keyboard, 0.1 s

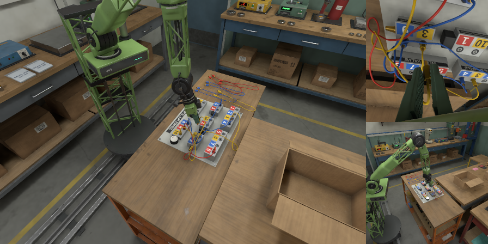R 75 738 693, 33 94 -12, 9 9 99, 13. Base. Camera 883, 0 73 68, 100 0 0

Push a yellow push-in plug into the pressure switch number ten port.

> d13 f4 w17 i1 e2 l2 x13
